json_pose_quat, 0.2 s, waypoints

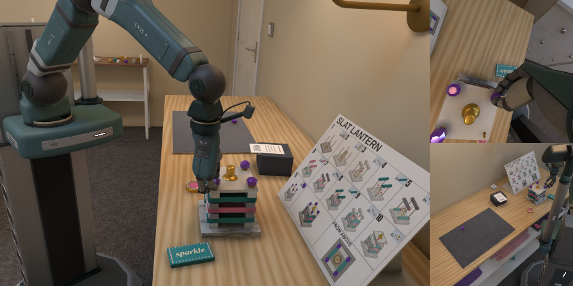R 581 190 157, -28 53 -80, 38 -70 -60, 13, tips 15 34 124, 21 60 125, 5 62 126. Base. Camera 1082 -292 545, -67 63 -39, 67 74 5
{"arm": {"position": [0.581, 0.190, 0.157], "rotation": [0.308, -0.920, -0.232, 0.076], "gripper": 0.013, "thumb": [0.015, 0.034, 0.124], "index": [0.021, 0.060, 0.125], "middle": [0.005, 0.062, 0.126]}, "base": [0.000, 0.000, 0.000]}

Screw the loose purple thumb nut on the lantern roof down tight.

{"arm": {"position": [0.578, 0.191, 0.155], "rotation": [0.312, -0.931, -0.179, 0.063], "gripper": 0.000, "thumb": [0.017, 0.039, 0.123], "index": [0.021, 0.059, 0.125], "middle": [0.005, 0.060, 0.124]}, "base": [0.000, 0.000, 0.001]}
